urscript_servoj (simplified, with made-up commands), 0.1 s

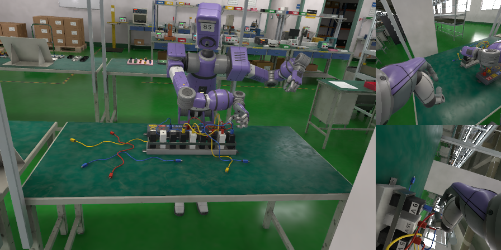R joints 92 -4 -90 94 -11 -109 15, 533 80 149, 61 -72 -34, 77 64 3, 9, tips 18 30 107, 18 64 108, 6 44 74, -10 40 66. L joints -17 59 82 112 112 -94 3, 291 432 264, -5 -45 -89, -99 13 -1, 9, tips 17 -30 106, 18 -64 108, 7 -44 74, -10 -40 66. Torso joints 414. Base. Camera 1750 -324 692, -91 13 -40, 11 99 7
right: servoj([1.6065, -0.0724, -1.5781, 1.6388, -0.1898, -1.8964, 0.2648])
right: rq_move(231)
right: set_thumb([0.018, 0.030, 0.107])
right: set_index([0.018, 0.064, 0.108])
right: set_middle([0.006, 0.044, 0.074])
right: set_ring([-0.010, 0.040, 0.066])
left: servoj([-0.2982, 1.0369, 1.4375, 1.9575, 1.9483, -1.6350, 0.0540])
left: rq_move(230)
left: set_thumb([0.017, -0.030, 0.106])
left: set_index([0.018, -0.064, 0.108])
left: set_middle([0.007, -0.044, 0.074])
left: set_ring([-0.010, -0.040, 0.066])
set_torso([0.414])
set_base([0.000, 0.000, 0.0000])

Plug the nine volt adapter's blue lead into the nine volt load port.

right: servoj([1.6142, -0.0904, -1.5684, 1.6442, -0.1852, -1.9180, 0.2509])
right: rq_move(229)
right: set_thumb([0.018, 0.029, 0.108])
left: set_thumb([0.017, -0.029, 0.106])
left: set_index([0.017, -0.065, 0.108])
left: set_ring([-0.010, -0.040, 0.065])
